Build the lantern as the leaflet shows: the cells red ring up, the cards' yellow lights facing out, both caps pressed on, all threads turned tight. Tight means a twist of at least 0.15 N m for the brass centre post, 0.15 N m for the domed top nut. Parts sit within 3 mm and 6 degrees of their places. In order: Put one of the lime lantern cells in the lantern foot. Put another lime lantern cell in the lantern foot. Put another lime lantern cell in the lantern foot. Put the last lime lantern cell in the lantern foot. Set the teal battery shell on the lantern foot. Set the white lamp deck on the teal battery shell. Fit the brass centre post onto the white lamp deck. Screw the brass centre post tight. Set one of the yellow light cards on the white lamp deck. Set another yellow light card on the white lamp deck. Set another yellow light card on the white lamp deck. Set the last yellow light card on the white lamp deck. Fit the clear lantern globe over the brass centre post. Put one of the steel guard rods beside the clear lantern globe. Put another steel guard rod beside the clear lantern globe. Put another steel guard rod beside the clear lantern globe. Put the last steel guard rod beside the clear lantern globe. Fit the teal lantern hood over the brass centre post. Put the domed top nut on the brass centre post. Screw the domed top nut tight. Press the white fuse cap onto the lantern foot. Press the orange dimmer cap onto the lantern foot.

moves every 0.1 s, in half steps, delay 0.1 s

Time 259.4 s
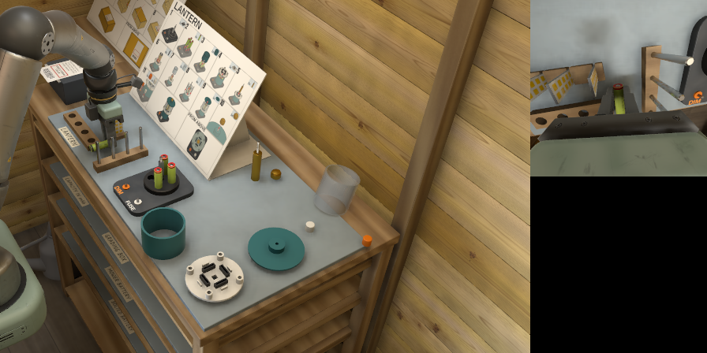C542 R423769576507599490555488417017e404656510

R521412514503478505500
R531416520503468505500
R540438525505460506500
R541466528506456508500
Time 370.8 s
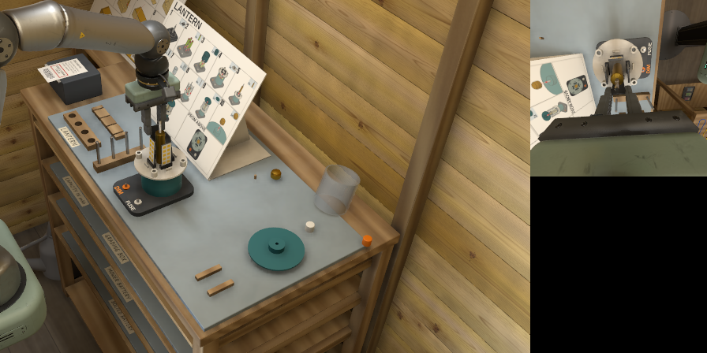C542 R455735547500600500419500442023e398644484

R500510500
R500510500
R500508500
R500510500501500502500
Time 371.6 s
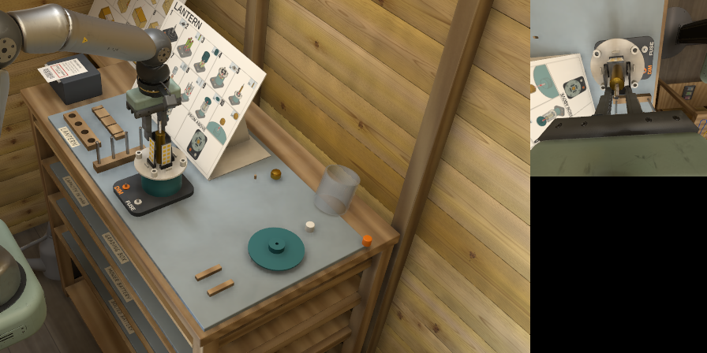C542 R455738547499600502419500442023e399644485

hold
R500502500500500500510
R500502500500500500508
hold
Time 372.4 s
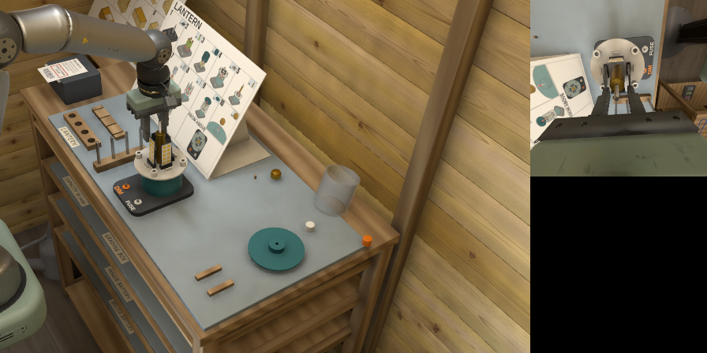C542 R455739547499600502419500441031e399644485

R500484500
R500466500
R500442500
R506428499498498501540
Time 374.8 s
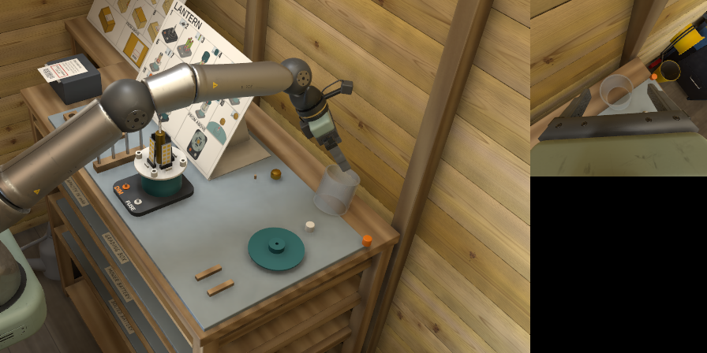C542 R564740540558582494509487401104e450684500

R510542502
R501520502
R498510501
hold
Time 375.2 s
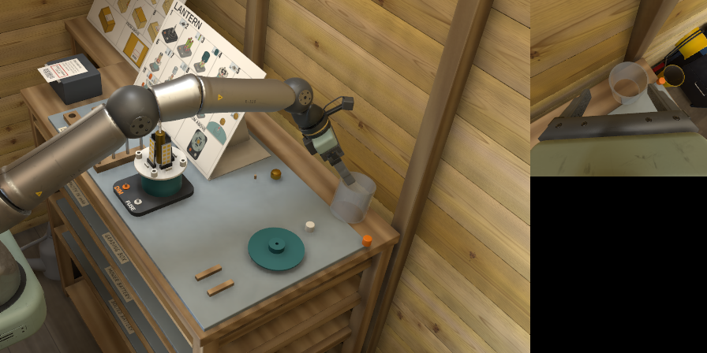C542 R567748540559580496512487402104e452688501

hold
hold
hold
R507496496502500499500
R517492489503498496500
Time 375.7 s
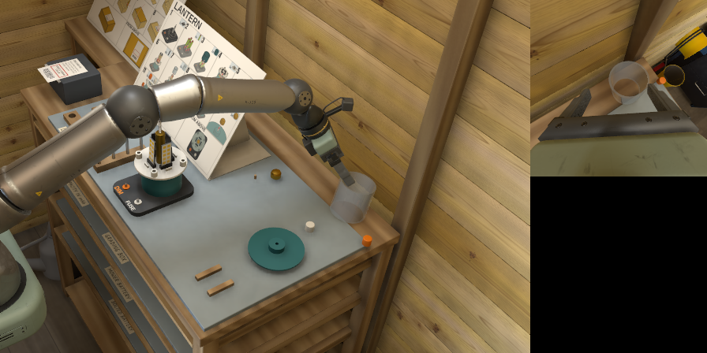C542 R567748540560580496512487402104e452688501

R528494481506494495500
R536496477508492494500
R531498477506494495500
R520500487504496495500
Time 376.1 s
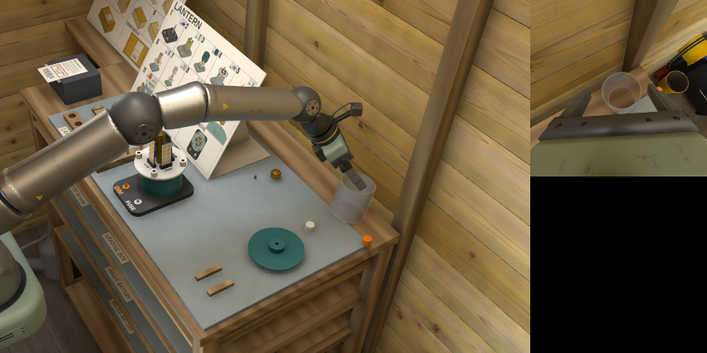C542 R573747536563578502515491402104e455688497

R511504495
R504510498
R500508500
hold
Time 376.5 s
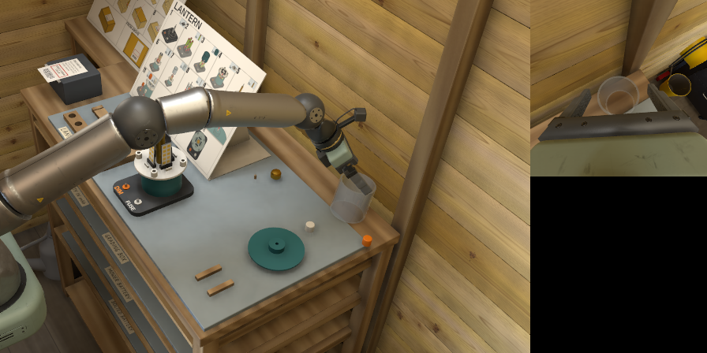C542 R575748535564577504516492402104e456689495

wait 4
R499502498
R499508498
R500516500
R501530502
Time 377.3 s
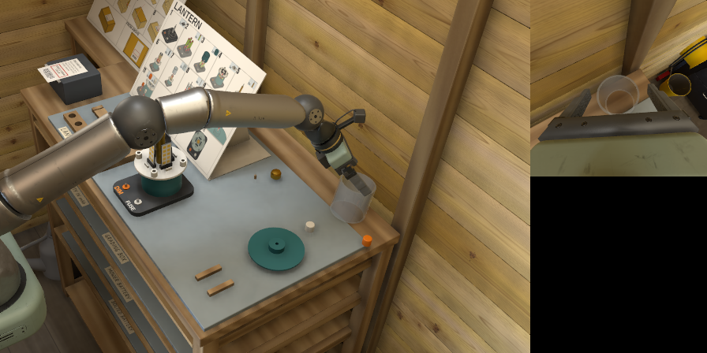C542 R575749534564577504516492402104e456689495

R500540500
R500534500
R500520500
R500510500
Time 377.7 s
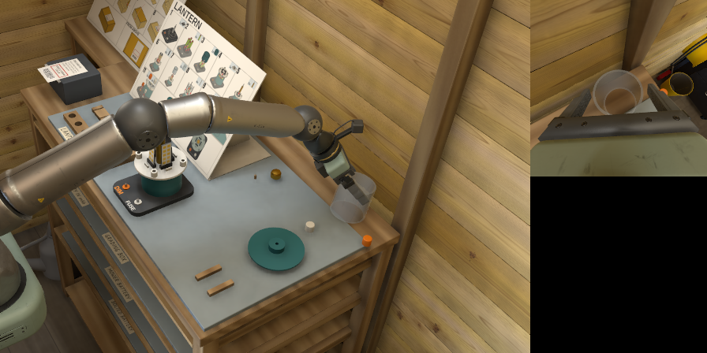C542 R575756534564577504516492402104e457691496

R500504500500500500479
hold
hold
hold
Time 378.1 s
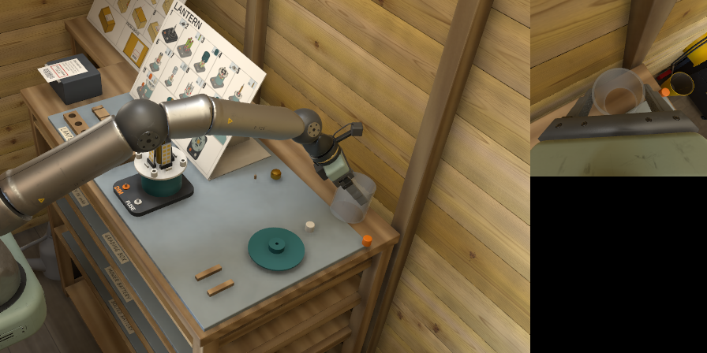C542 R575758534564577504516492402086e457692496

hold
R500498500500500500496
R500496500
R500486500
R498470501
R487440500502500499500
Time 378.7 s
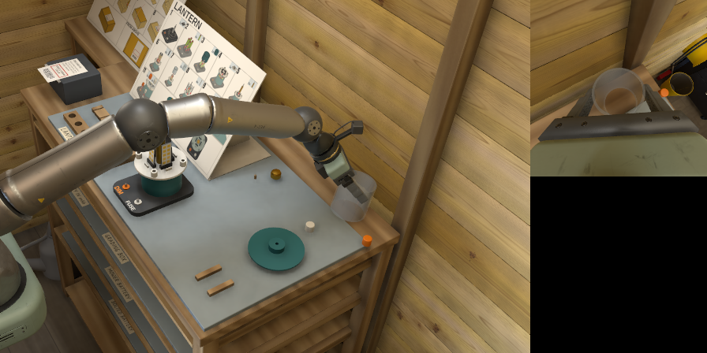C542 R575756534564577504516492402087e457691496

R471414501
R445390503502500499500e451418480
R422380506502500499500
R403372505503500496500
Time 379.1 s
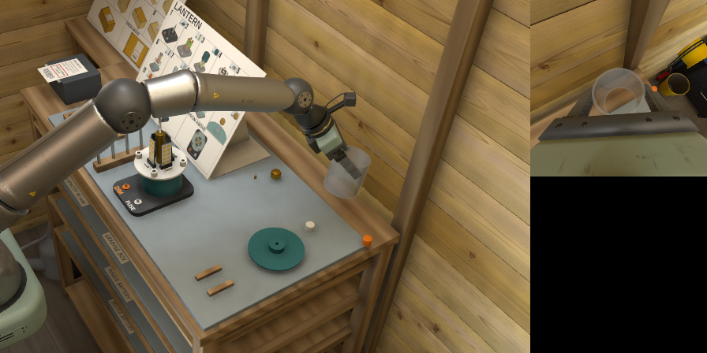C542 R566735535565576505516493402087e450679493

R389374508
R381374505501500497500
R373376502503500496500
R358388499504502498500
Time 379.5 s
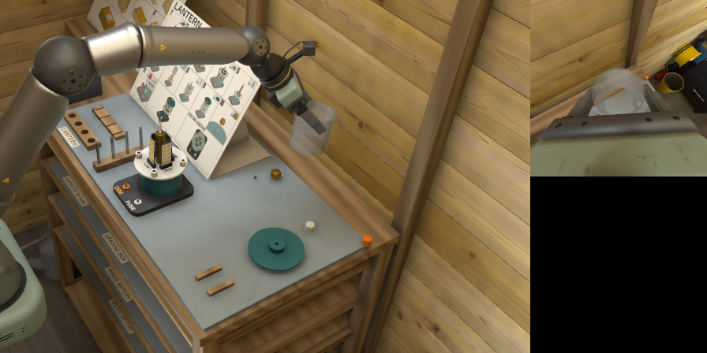C542 R541707537567574507516494402087e427657488

R344404499504502498500
R343432500503500496500
R350460501
R360482503502500499500
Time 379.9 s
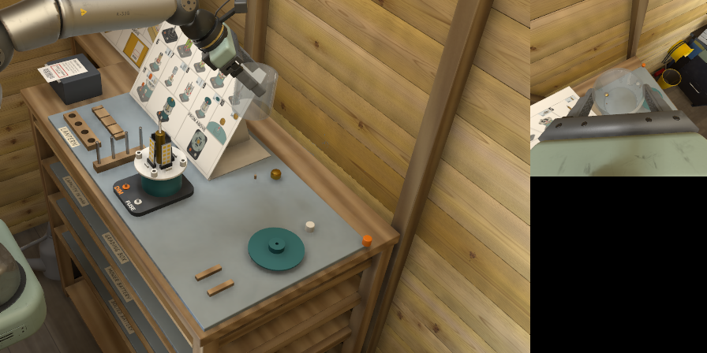C542 R507688537569571509516496401087e399643477

R365496504504500498500
R367500503503500496500
R367500503503502496500
R367500503
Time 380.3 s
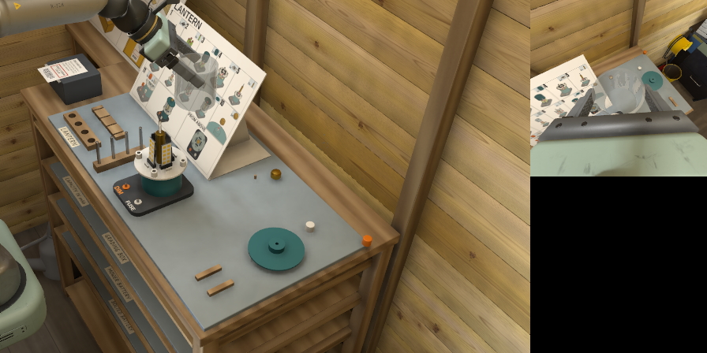C542 R477687538571569510516498401087e379639464

R371504503502500499500
R397516506503500496500
R433532510
R495560516502500499500
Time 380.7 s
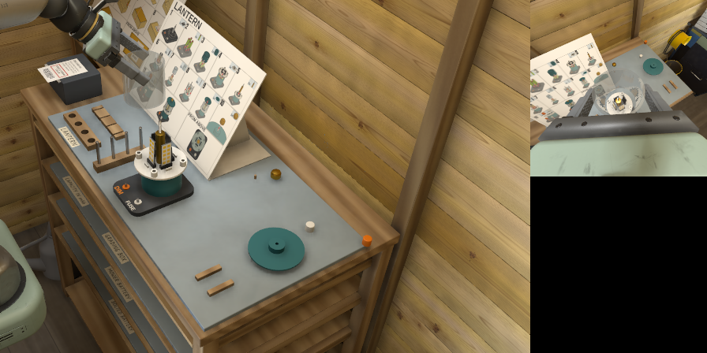C542 R452689538573567511516499401087e366641453

R545588517
R554610513
R538620508
R518614504
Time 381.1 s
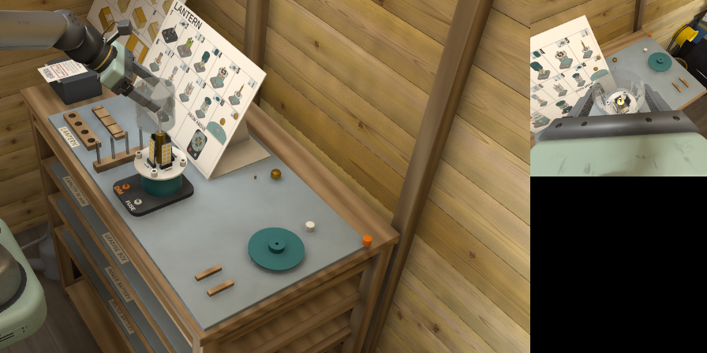C542 R459710541574567511515500401087e372640460

R505598502
R497564499
R497536499
R500518500
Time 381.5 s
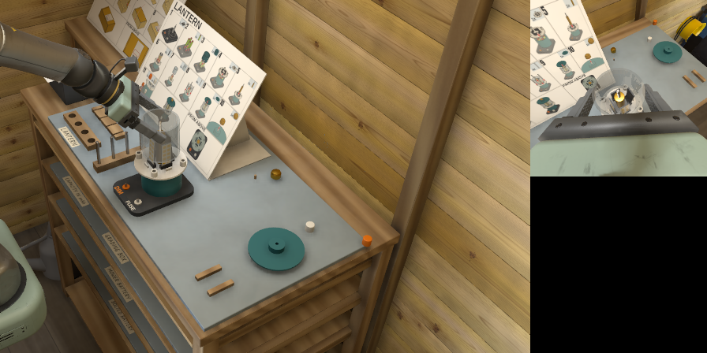C542 R460728542574567512515500401087e380639468

R500508500
hold
R500500500
hold
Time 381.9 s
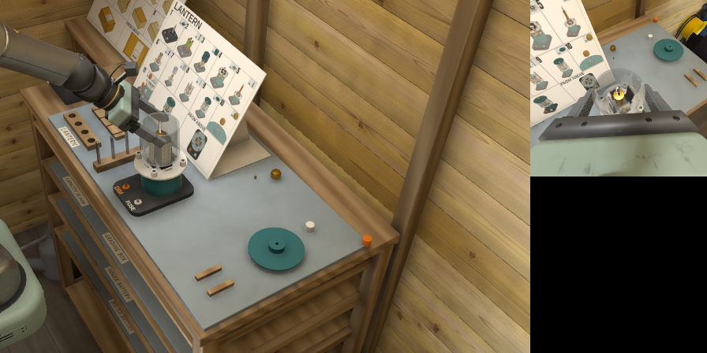C542 R460730542573567512516500401087e381640469

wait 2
R500502500
R500506500
R499508503
R498510501
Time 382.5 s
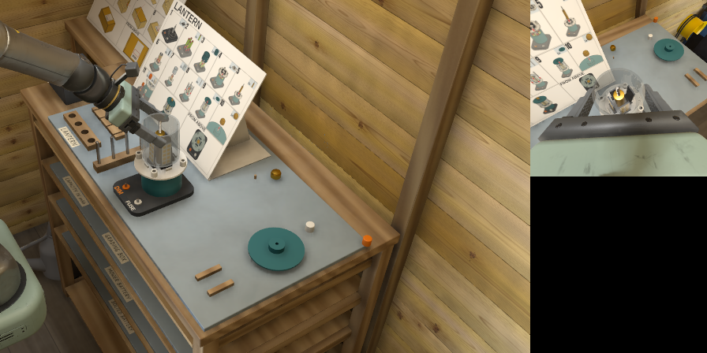C542 R461730542573567512515500401087e382640470

R500510500
R500510500
R500508500
R500508500
